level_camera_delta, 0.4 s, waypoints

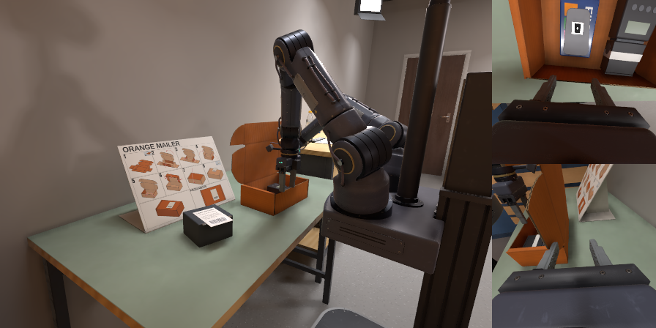R 175 269 1292, -61 34 -72, -77 0 64, 58. L 170 318 985, 0 100 0, 64 0 77, 66. Base. Camera 415, 1 23 97, 100 -2 0

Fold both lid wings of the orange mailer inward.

R509500435500500500501 L500505500500500499500 B500500500
